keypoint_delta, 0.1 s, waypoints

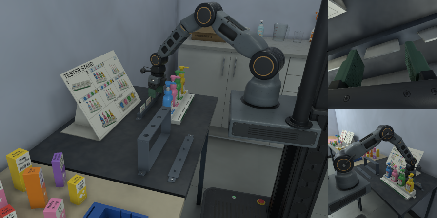R -31 558 1350, -9 99 4, 46 0 89, 66. Base. Camera 609, 1 44 90, 100 -2 0

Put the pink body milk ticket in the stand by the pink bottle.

R501500500508500519489500480 B500500500
